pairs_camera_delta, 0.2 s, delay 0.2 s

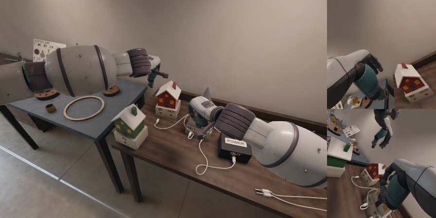R 135 39 683, -4 44 90, -32 -86 40, 0, tips 23 48 131, 29 67 134, 9 57 77. L -50 -154 779, -3 44 90, -20 88 -44, 62, tips 21 -17 153, 29 -99 154, 5 -99 154. Base. Camera 702, 0 -77 -64

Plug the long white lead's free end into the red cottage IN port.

R: position x=+1 y=-1 z=+4 rotation rx=-0.2 ry=+0.1 rz=+0.0 thumb thumb_x=+3 thumb_y=+15 thumb_z=-7 index index_x=+2 index_y=-14 index_z=-9 middle middle_x=+0 middle_y=-2 middle_z=+5 | L: position x=+1 y=+0 z=+5 rotation rx=-0.2 ry=+0.1 rz=+0.0 grip=+1 thumb thumb_x=+0 thumb_y=+0 thumb_z=+0 index index_x=+0 index_y=+0 index_z=+0 middle middle_x=+0 middle_y=+0 middle_z=+0 | base forward=+0 left=+0 turn_left=-0.2
